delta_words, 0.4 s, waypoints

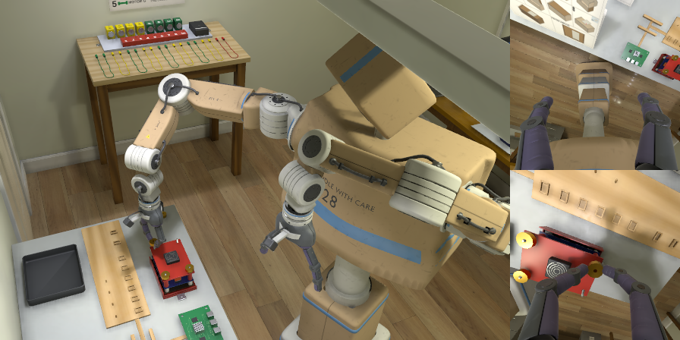R -245 1162 1097, 0 100 0, -68 0 73, 20, tips 0 -18 145, 0 18 146. L 120 862 752, 0 100 0, -75 0 67, 126, tips 0 75 146, 0 -74 147. Base. Camera 2095, 3 62 78, 100 -5 0

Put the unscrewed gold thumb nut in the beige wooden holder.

R right 1 up 8 away 50 cw 25 close 15t500509497i500484494 L right 0 tipaway 0
